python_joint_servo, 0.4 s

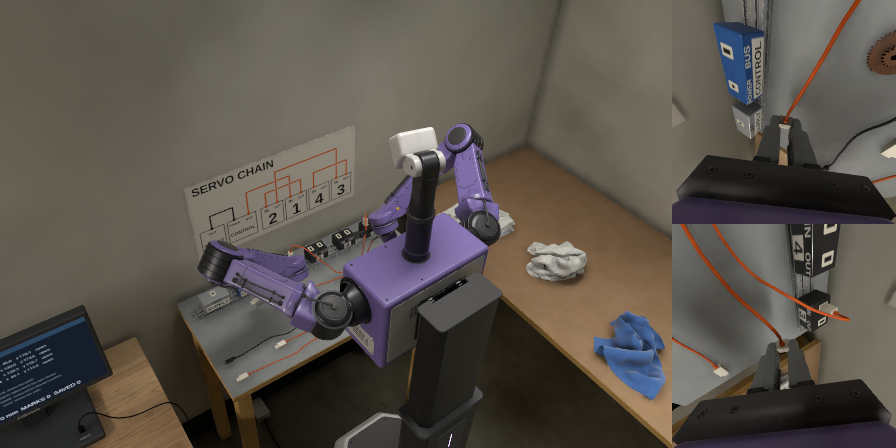R joints 121 35 35 129 34 86 -9, 446 -243 113, 43 -40 -81, 88 -4 48, 16. L joints 113 35 37 123 28 84 -12, 469 236 84, 46 37 -81, -88 4 -48, 16. Torso joints 791. Base. Camera -698 775 1550, 60 -43 -67, -58 -81 0
right.servo_j([2.104, 0.608, 0.610, 2.254, 0.589, 1.502, -0.151])
right.gripper.move(0.016)
left.servo_j([1.970, 0.615, 0.650, 2.155, 0.487, 1.466, -0.213])
left.gripper.move(0.016)
torso.move(0.791)
base.move(0.000, 0.000, 0.000)

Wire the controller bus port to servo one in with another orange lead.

right.servo_j([2.184, 0.779, 0.680, 2.393, 0.484, 1.315, -0.083])
right.gripper.move(0.000)
left.servo_j([2.116, 0.955, 0.606, 2.335, 0.385, 1.166, -0.226])
left.gripper.move(0.000)
